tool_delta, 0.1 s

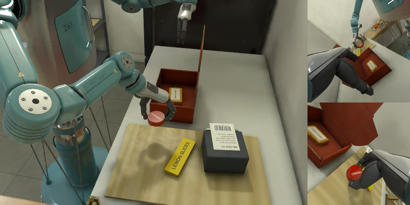R 7 568 636, 0 100 0, 100 0 -1, 52, tips 15 12 125, 21 78 125, 4 78 125. L 114 478 1023, -4 97 -24, 18 24 95, 96, tips 15 12 123, 21 -106 124, 4 -106 125. Base. Camera 675, 0 63 78, 100 1 0

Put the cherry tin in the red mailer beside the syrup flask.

R539515490500500505485t500510499i500493499m500495499 L500500500500500500499t500500501i500500500m500500500
